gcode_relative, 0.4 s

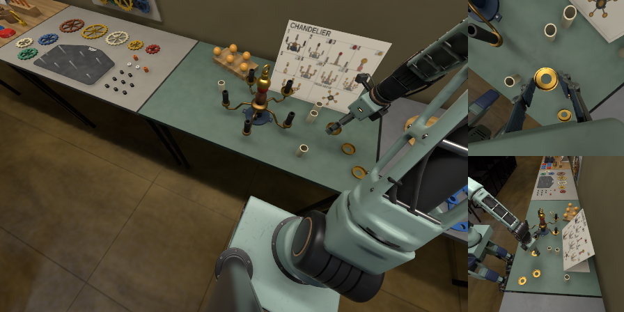R 504 -39 134, 10 15 -98, 84 -54 0, 56. Base. Camera -23 160 683, 40 18 -90, 42 -91 0

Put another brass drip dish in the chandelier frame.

G91 G1 X-31.0 Y69.7 Z32.2 A-0.2 B0.2 C0.8 S50.6
M100 (base) -0.3 -0.1 0.0
